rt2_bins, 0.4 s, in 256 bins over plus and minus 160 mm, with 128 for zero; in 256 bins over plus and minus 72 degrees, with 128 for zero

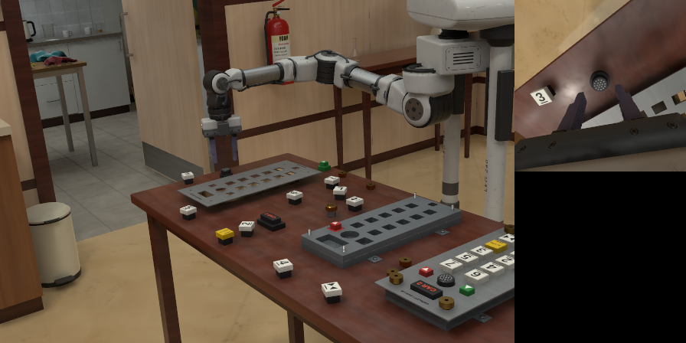R 798 -153 64, 0 1 -100, -99 -15 0, 48. Base. Camera 781 1646 585, -4 -95 -30, -99 7 -8

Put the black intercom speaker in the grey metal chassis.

0 129 127 119 128 128 128 144 128 128 128
